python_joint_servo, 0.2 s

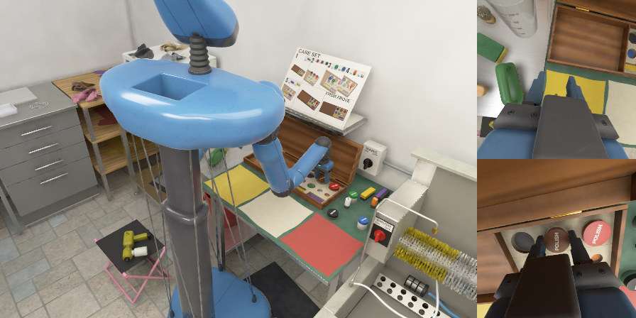R joints 11 17 91 -1 -98 5, 562 -304 898, 18 -5 -98, -27 -96 0, 48. L joints -14 -7 140 1 -99 -2, 442 129 1027, 54 -16 -83, -28 -96 0, 44. Torso joints 722. Base. Camera -844 -687 1949, 70 44 -56, 53 -85 0
right.servo_j([0.186, 0.295, 1.593, -0.012, -1.705, 0.089])
right.gripper.move(0.048)
left.servo_j([-0.237, -0.115, 2.436, 0.021, -1.729, -0.035])
left.gripper.move(0.044)
torso.move(0.722)
base.move(0.000, 0.000, 0.000)

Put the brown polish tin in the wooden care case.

right.servo_j([0.186, 0.291, 1.590, -0.012, -1.699, 0.089])
right.gripper.move(0.043)
